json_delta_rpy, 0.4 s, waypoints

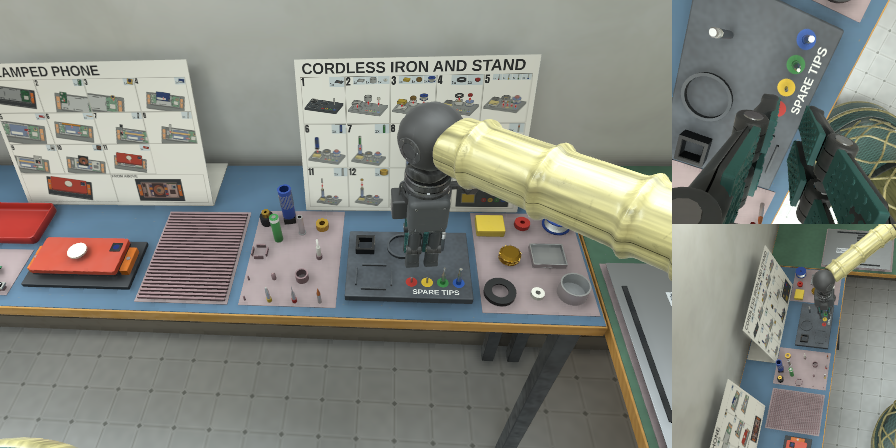R 666 -37 111, -1 1 -100, -85 -53 0, 19. Camera 181 -227 755, 54 39 -74, 52 -85 -7

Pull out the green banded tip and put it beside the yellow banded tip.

{"arm": {"position": {"x": 13.3, "y": -18.6, "z": -21.1}, "rotation": {"roll": -0.3, "pitch": -0.2, "yaw": -5.1}}}
